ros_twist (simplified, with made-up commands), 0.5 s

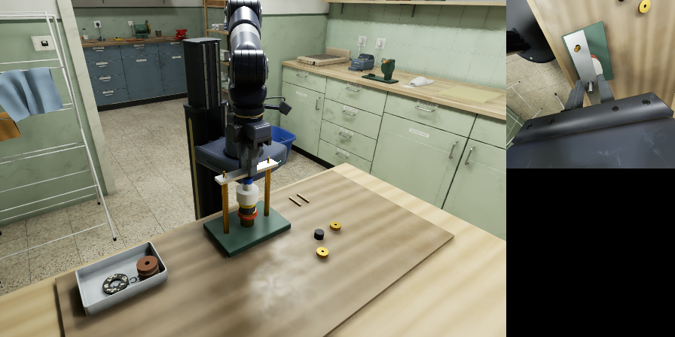R 415 -347 1016, 0 0 -100, 98 -22 0, 28. Base. Camera 849 -804 1360, -59 65 -48, 73 68 1

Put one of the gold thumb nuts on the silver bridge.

twist: {linear: {x: 0.000, y: 0.000, z: -0.004}, angular: {x: 0.00, y: 0.00, z: 0.00}}
gripper: {position: 0.042}
cmd_vel: {linear: {x: 0.000, y: 0.000}, angular: {z: 0.000}}
